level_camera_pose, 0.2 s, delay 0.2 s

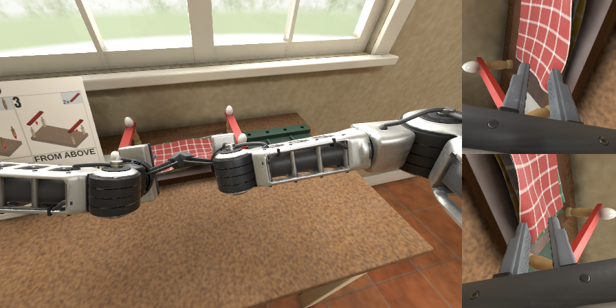R -30 328 362, -17 56 81, -12 -83 55, 22. L -200 327 324, -18 56 81, 12 83 -54, 22. Base. Head 2 42. Camera 407, 0 67 74, 100 0 0
R493582341483556581488417555022 L450582331482556581512583446022 B500500500 E500500

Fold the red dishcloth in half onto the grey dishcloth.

R494577337485571568485430570028 L451577327485571569515570431028
